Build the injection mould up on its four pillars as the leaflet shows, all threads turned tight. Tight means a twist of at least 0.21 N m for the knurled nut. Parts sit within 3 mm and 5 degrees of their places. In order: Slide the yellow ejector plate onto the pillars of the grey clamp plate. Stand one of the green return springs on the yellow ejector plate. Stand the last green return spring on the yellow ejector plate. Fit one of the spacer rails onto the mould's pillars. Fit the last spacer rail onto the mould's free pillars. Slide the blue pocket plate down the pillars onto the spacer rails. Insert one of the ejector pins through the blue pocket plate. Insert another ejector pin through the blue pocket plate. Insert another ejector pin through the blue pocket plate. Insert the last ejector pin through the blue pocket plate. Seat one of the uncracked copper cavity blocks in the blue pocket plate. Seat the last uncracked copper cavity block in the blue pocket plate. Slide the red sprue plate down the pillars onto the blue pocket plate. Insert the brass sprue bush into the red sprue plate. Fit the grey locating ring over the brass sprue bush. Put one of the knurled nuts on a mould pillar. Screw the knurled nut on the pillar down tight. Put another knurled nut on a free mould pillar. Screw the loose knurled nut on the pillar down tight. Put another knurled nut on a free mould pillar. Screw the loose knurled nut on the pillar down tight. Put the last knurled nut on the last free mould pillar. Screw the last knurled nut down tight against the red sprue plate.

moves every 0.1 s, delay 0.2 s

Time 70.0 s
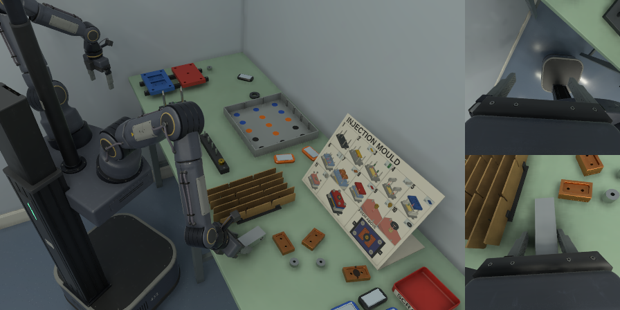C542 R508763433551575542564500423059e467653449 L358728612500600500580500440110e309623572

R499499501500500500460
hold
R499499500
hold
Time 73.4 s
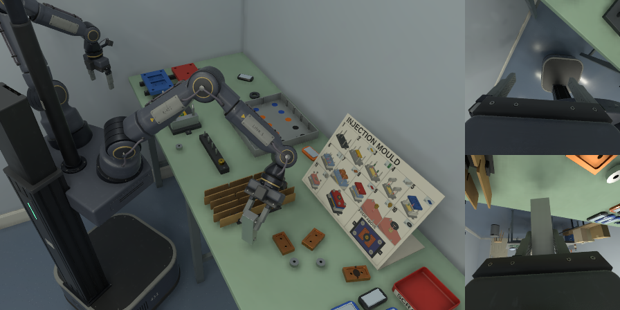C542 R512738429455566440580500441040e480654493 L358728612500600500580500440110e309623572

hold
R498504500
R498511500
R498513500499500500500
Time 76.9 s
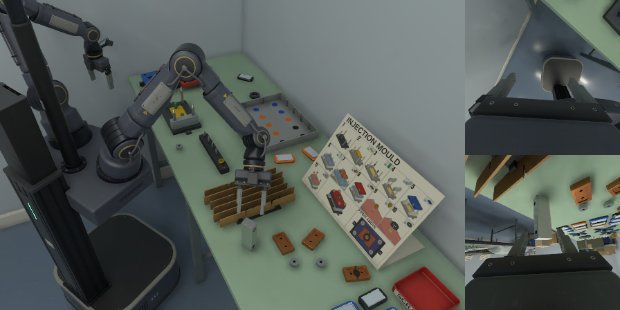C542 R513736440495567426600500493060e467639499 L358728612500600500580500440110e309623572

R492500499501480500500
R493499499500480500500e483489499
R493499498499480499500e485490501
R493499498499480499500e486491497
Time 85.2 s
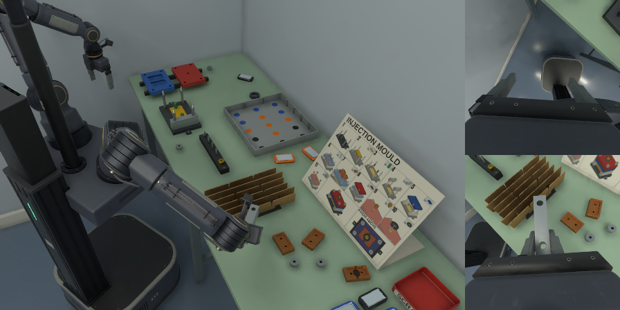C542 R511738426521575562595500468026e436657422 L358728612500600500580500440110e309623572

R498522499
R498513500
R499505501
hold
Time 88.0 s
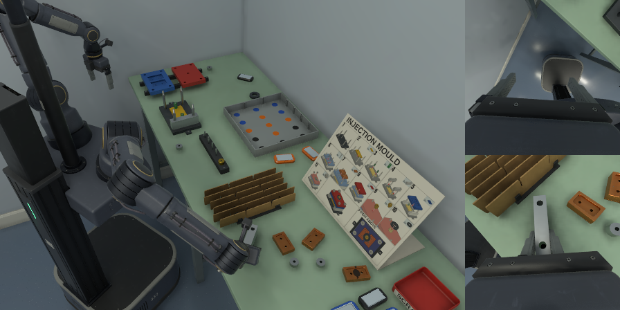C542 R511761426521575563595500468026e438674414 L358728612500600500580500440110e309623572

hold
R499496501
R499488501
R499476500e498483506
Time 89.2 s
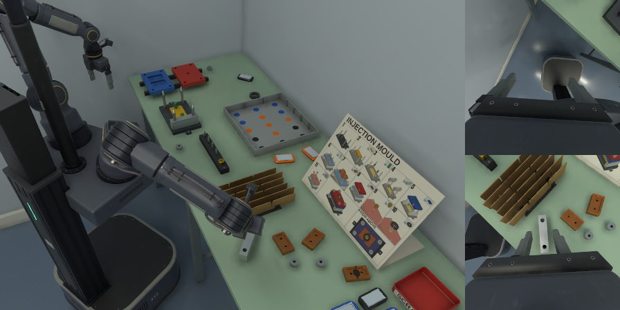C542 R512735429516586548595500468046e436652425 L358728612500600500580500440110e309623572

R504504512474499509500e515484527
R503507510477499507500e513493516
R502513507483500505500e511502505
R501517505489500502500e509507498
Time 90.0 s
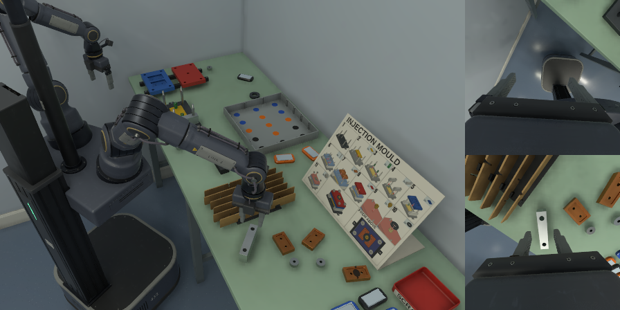C542 R514742436500600500595500468046e447643440 L358728612500600500580500440110e309623572

hold
hold
hold
R499505500
R499512500e501511489
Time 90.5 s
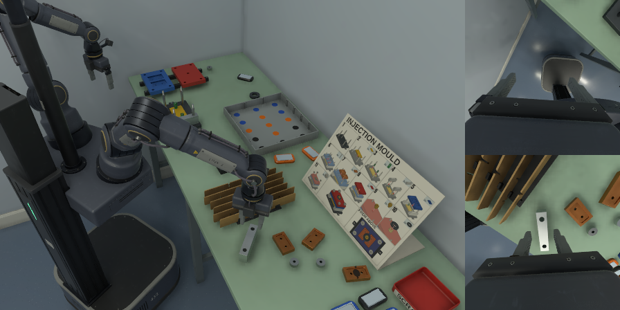C542 R514744436500600500595500468046e448644439 L358728612500600500580500440110e309623572

R499518500
R499520499
R499521500
R499520501
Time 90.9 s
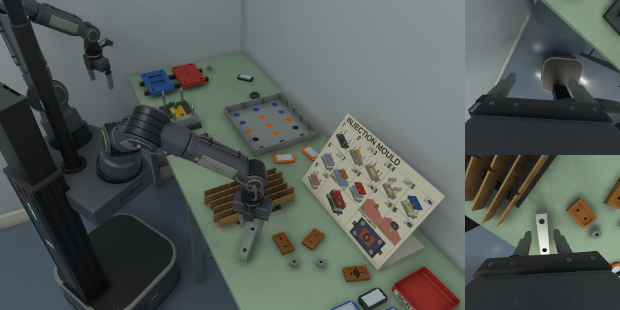C542 R514749436500600500595500468046e448648435 L358728612500600500580500440110e309623572

R499517501
R499513500
R499507500e501507495
hold
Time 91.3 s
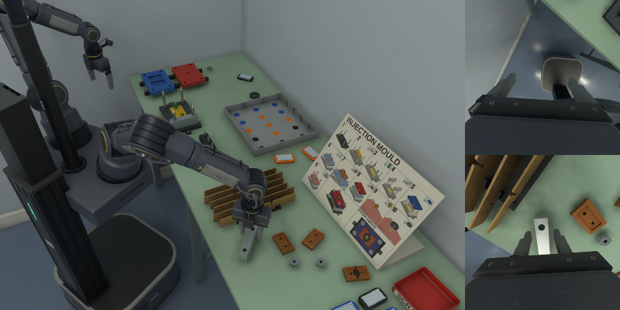C542 R514757436500600500595500468046e451653433 L358728612500600500580500440110e309623572

hold
hold
R499499500500500500460
R499499500500500500460
R499499500500500500460
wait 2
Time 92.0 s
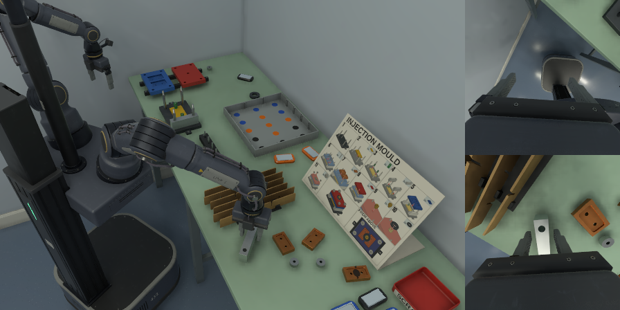C542 R514759436500600500595500468046e451654432 L358728612500600500580500440110e309623572

R499499500500500500465
hold
hold
hold
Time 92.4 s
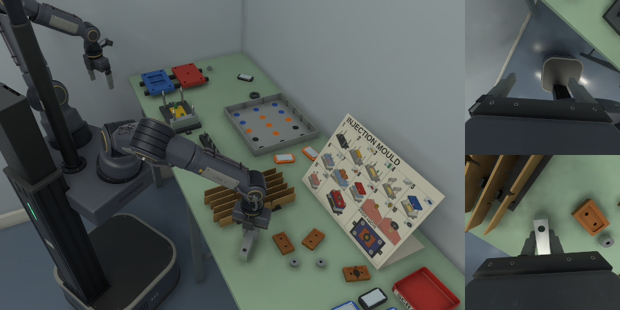C542 R514759436500600500595500468025e451654432 L358728612500600500580500440110e309623572

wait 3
R499495500
R499490500
R500486500
R499485500
R499485500
R499486500
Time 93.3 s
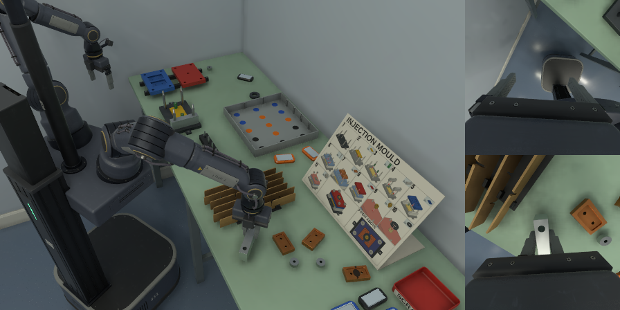C542 R514756436500600501595500468025e450653432 L358728612500600500580500440110e309623572

R500491500
hold
R499498500
hold
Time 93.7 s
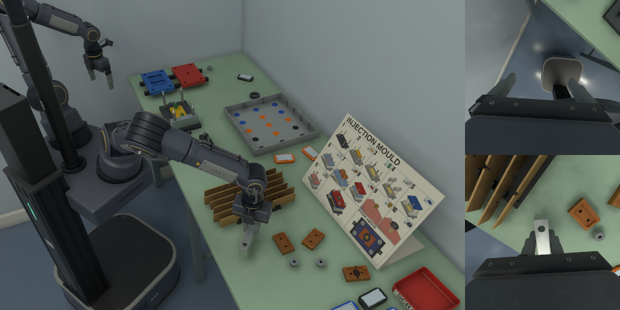C542 R514751436500600500595500468025e448651433 L358728612500600500580500440110e309623572

hold
Re498504494
Re495510488
Re493513485
Re493515484
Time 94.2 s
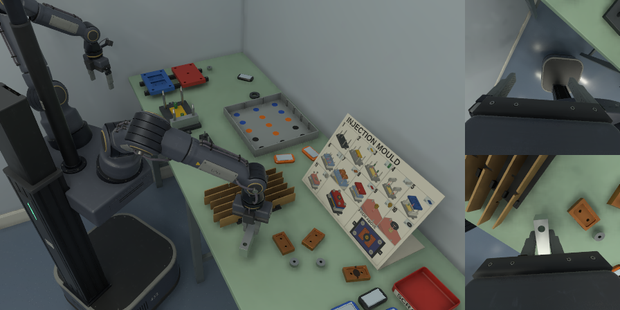C542 R514751436500600500595501468025e448651432 L358728612500600500580500440110e309623572

R499494501e493513486
R499487500e492505492
R498477503
R495468510499501500500
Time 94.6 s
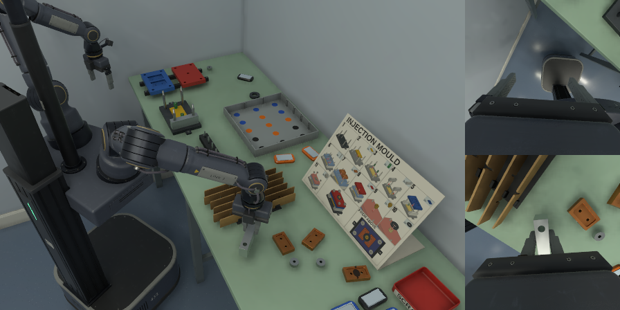C542 R514751436500600500595501468025e445657426 L358728612500600500580500440110e309623572

R490467521499503500500
R484475535500504500500
R480484545500506500500
R477490549500506500500
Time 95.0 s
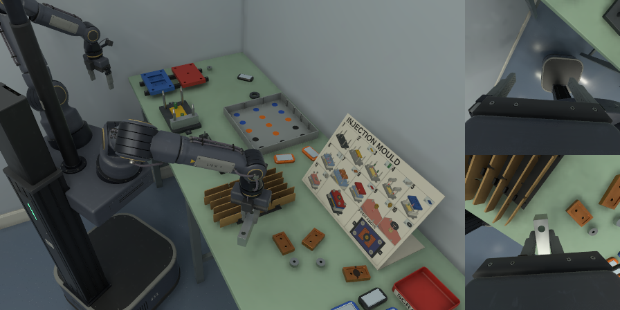C542 R513740440500600500594500467025e441651429 L358728612500600500580500440110e309623572

R476491552500506500500
R476492552500506500500
R476492553501507500500
R476492552501507501500
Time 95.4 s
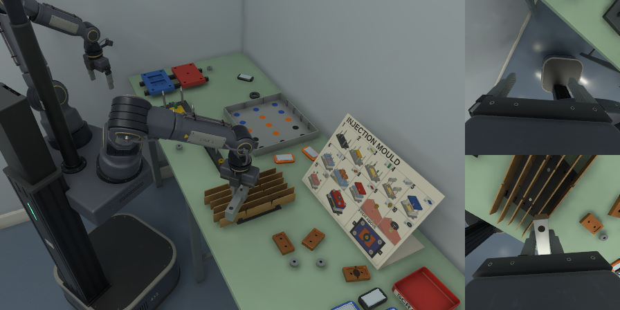C542 R504735460500600500591500459025e438640438 L358728612500600500580500440110e309623572

R477492551500507501500
R478492551500506500500
R477492552500506500500
R477492551500506500500
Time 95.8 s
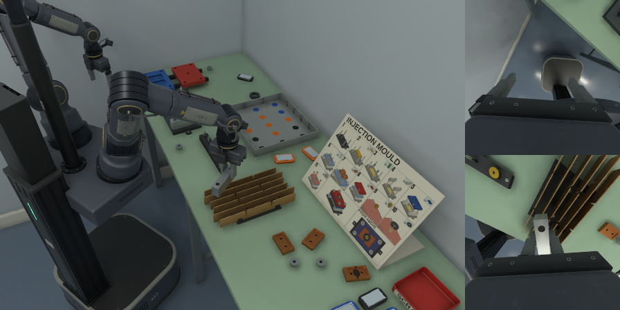C542 R495732482500600500586500450025e437631450 L358728612500600500580500440110e309623572

R476492552501507500500e493482544
R477491553501507500500e484479561
R477492551500506500500e481483562
R478492551500506500500
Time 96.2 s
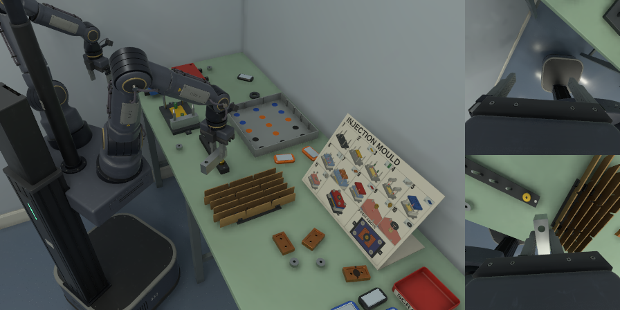C542 R486730504500600500581500442025e436624466 L358728612500600500580500440110e309623572

R478493551501506500500
R478492552501506500500
R478491551501506500500
R477491552500507500500
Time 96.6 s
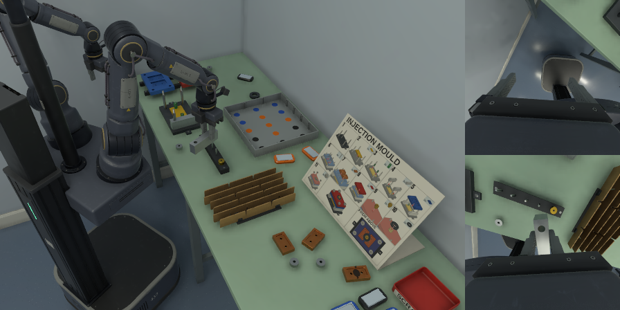C542 R476727526500600500575500434025e428619489 L358728612500600500580500440110e309623572

R477491553500507500500
R477492552501506500500
R478493552501506500500
R478494552501506501500
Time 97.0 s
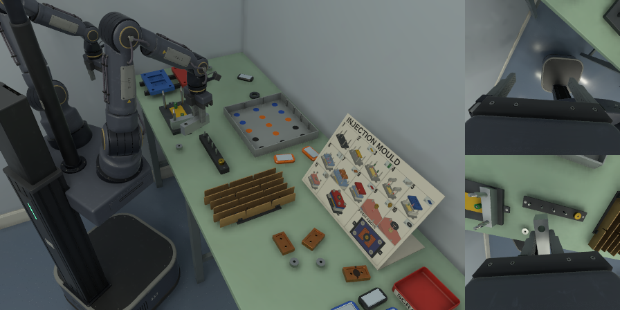C542 R467725547500600499568499427025e421619505 L358728612500600500580500440110e309623572

R478495553501506501500
R477495553501507500500
R477495553501507500500
R477496552501506500500
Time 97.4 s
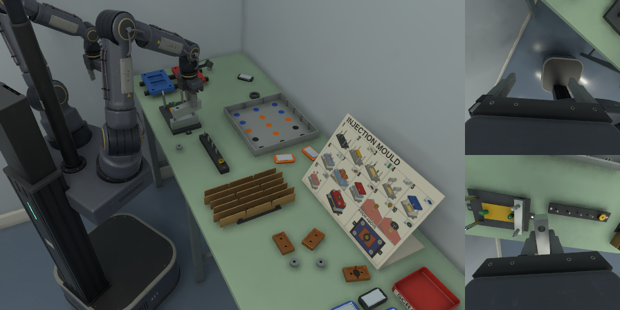C542 R458723569500600500561500421025e415622519 L358728612500600500580500440110e309623572

R478497552500506500500
R478497552500506500500e485523534
R478497552501507500500e486524533
R477496550501506500500e489525531
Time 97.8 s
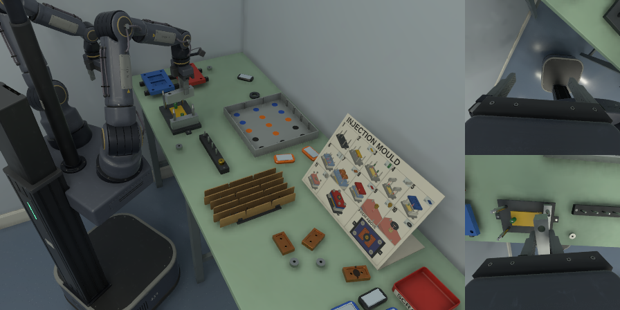C542 R448722591500600499553499415025e409629533 L358728612500600500580500440110e309623572

R480497545501506500500
R484501538501505500500
R488505527501503500500
R494510513
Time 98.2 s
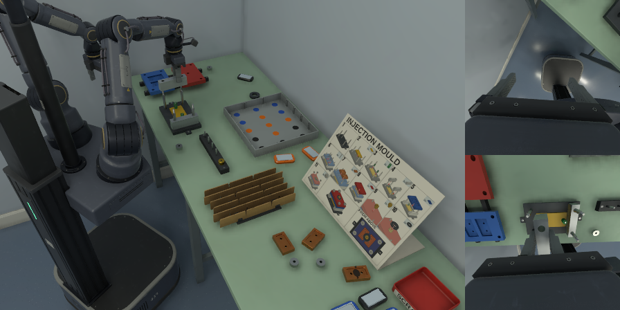C542 R439722613500600499545499411025e404640547 L358728612500600500580500440110e309623572

R499511504501501501500
hold
R500500499
hold
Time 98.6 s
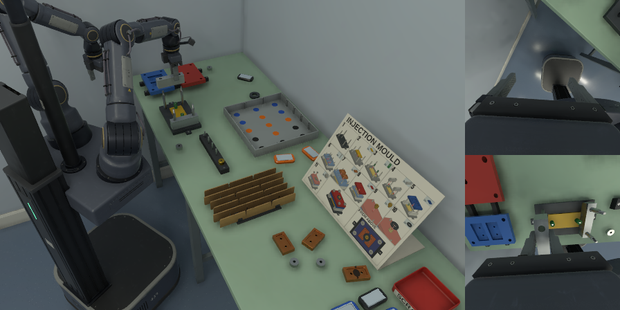C542 R436726621500600500542500409025e404645552 L358728612500600500580500440110e309623572

hold
hold
hold
R501498497
R502498497
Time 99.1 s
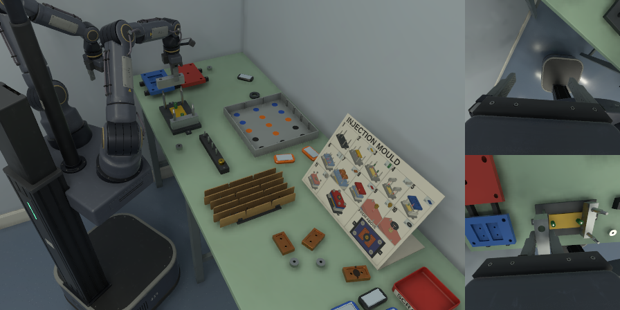C542 R436727621500600500542500409025e404646552 L358728612500600500580500440110e309623572

hold
hold
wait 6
R501504497
R501510496500500499500
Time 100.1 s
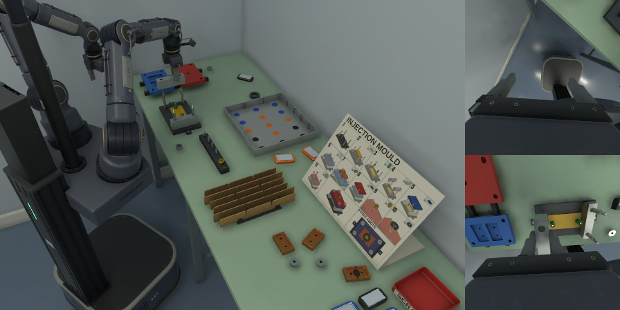C542 R437727620500600500542500409025e404645552 L358728612500600500580500440110e309623572

R501513496
R500511498
hold
R500501498
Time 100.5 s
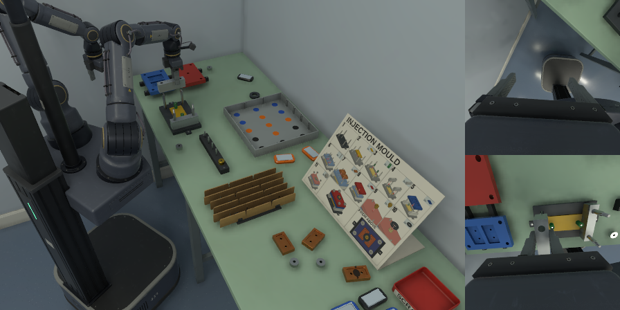C542 R437731620501600500542500409025e404646553 L358728612500600500580500440110e309623572

hold
hold
R501505499
R501514499
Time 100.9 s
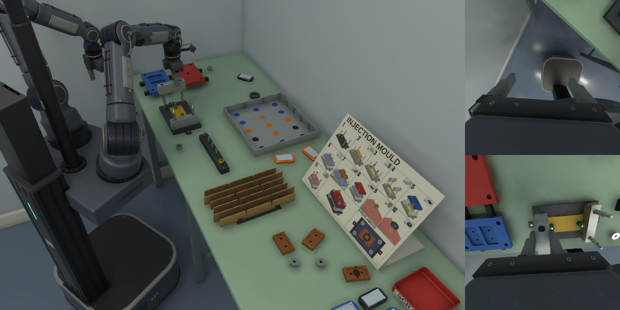C542 R437733619501600500542500409025e404647553 L358728612500600500580500440110e309623572

R500521499
R500524498
R500526498
R500525498e498513510
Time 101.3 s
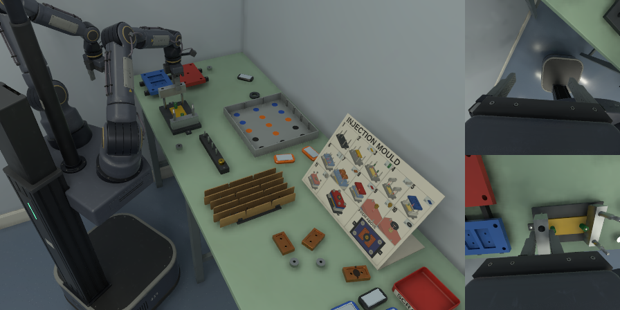C542 R437739620501600500542500409025e404648555 L358728612500600500580500440110e309623572

R500523498
R500521498
R500517498
R500512498
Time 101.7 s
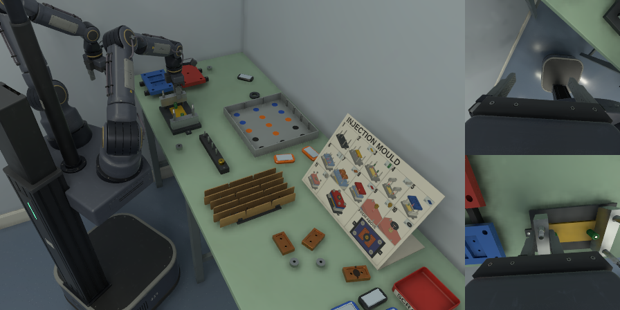C542 R437750620501600500542500409025e404653558 L358728612500600500580500440110e309623572

R500506498
hold
hold
R500501498500500500510
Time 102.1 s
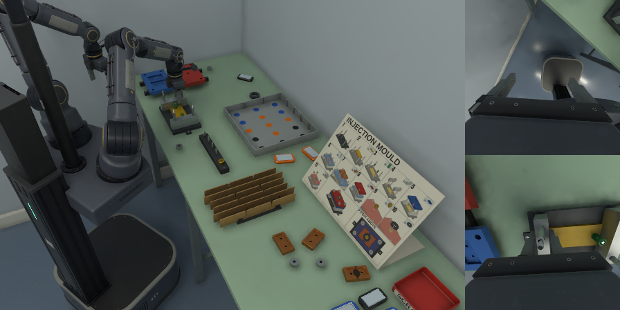C542 R437755619501600501542500409025e404656560 L358728612500600500580500440110e309623572

hold
hold
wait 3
R500494499
R500486499
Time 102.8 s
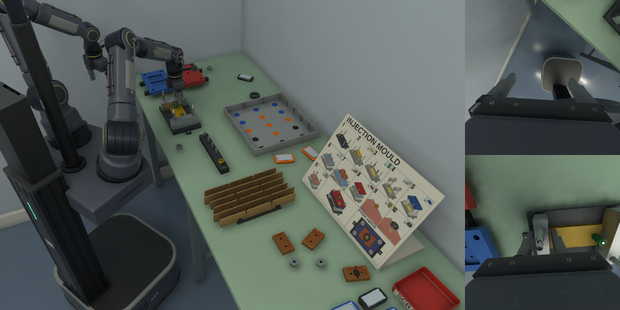C542 R437755619501600500542500409035e404656560 L358728612500600500580500440110e309623572

R500475499 L503500502500501500460
R500465499 L509501508500503500460
R503457497 L517503518500505500460
R506455492500499500500 L525505527500507500460
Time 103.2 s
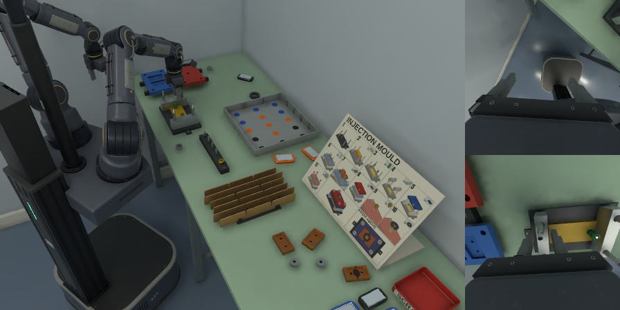C542 R437748619501600501542500409035e404653558 L359728613500600500580500439110e310623573

R513460482500496500500 L532507535500510500460
R522472470499494500500e508477479 L539508542501512500460
R530485460499492500500e512478478 L542509546501513500500
R535491452500490500500e517477475 L544509549501513499500
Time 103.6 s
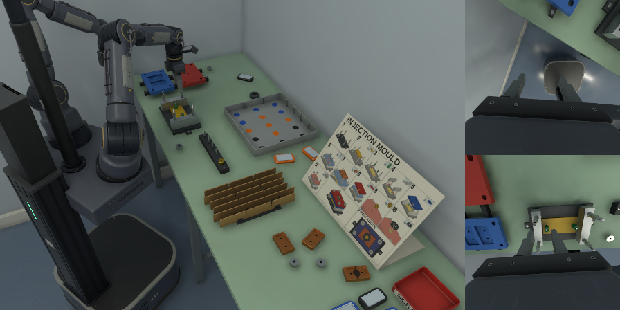C542 R441731615501600501545500411035e405644551 L370731626500600499572500430063e317626586

R537494450500489500500e520478474 L543509548501513499500
R537494449499489500500e522480474 L543509548501513499500
R538495449499490500500e523483474 L541509545501512500500
R538495449500490500500e524485473 L536508541501511500500
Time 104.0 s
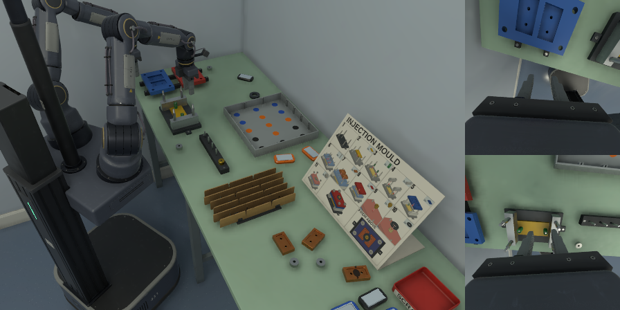C542 R455728595500600501558500418035e411634540 L389735646500600499557500418036e331637603

R538495447500489500500 L530508534501510500500
R537495449499489500500 L522508524501507499500
R537495450499490500500 L514509515501504499500
R535495453500490500500 L506510507
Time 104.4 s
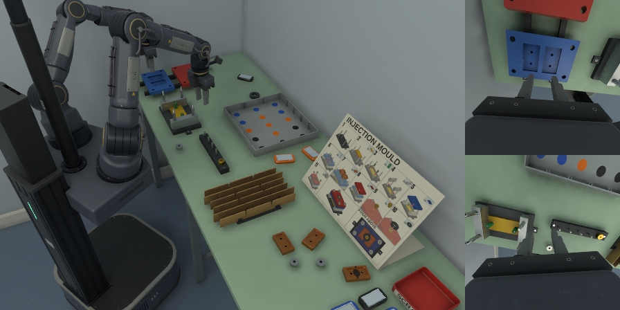C542 R470726574500600501570501428035e421627528 L403739662499600499544500410036e345651615

R530497459500491500500 L501509502501501500500
R524500466499493500500 L500507500
R516505477499496499500
R509512488500498499500e506503506 L499501500
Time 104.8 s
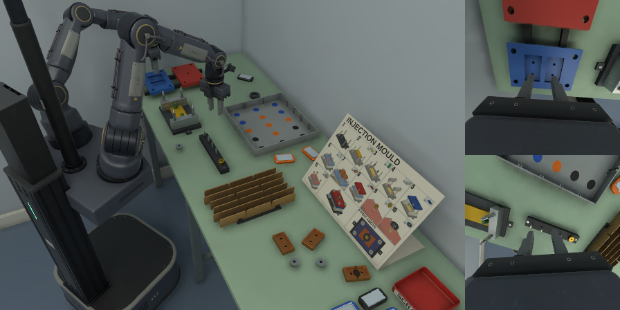C542 R484725556499600501579501438035e431624516 L406743665500600500542500409036e349656618

R503512495
R500506498
hold
hold
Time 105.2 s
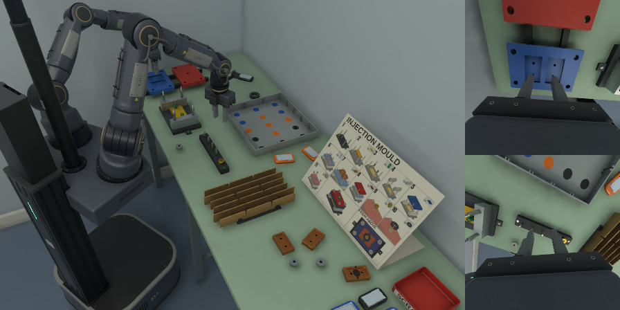C542 R488729551500600500580500441035e434624516 L406744665500600500542500409036e349657618

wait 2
R499499500
hold
R499500500
R499500500
hold
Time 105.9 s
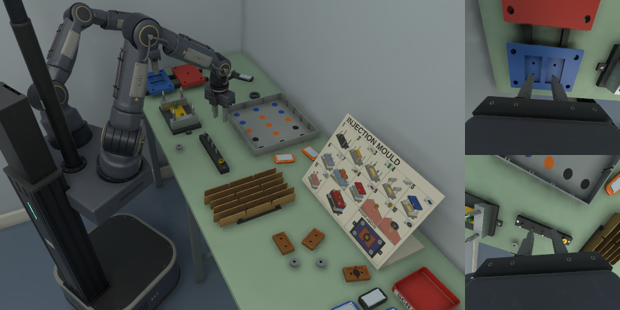C542 R488729551500600500580500441035e434624516 L406744665500600500542500409036e349657618

hold
L500507498
L501515498
L501522498
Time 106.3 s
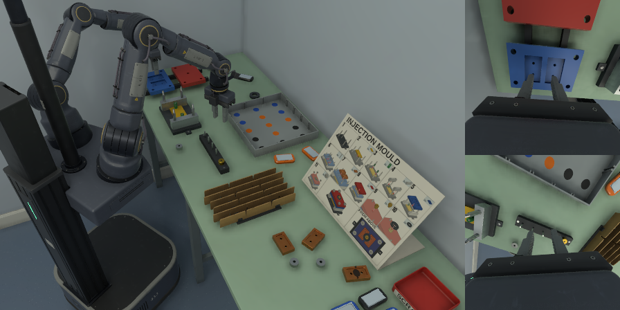C542 R487729551500600500580500441035e434624516 L406744665500600500542500409036e349657618

L501523499
L500522498
L500518499
L499510499
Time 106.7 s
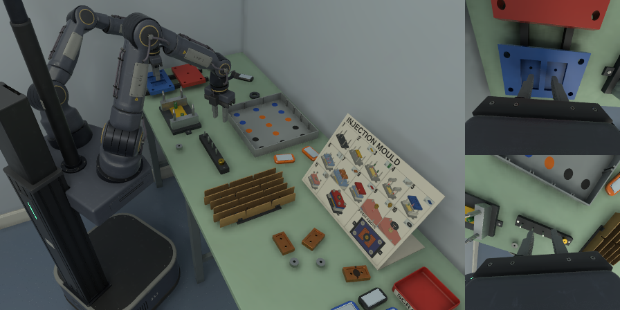C542 R487729551500600500580500441035e434624516 L406753665500600500542500409036e351660620

hold
L499499499500500500464
hold
L500499499
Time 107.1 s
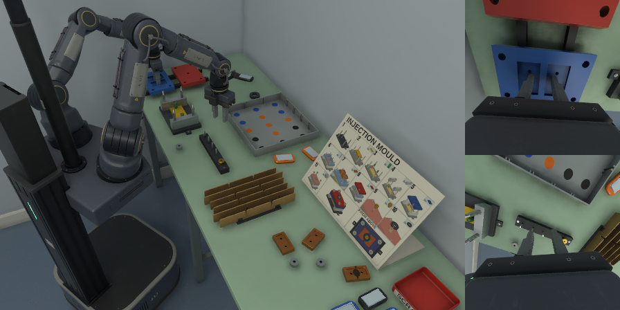C542 R487729551500600500580500441035e434624516 L406757664500600500542500409036e351662621

hold
hold
hold
hold
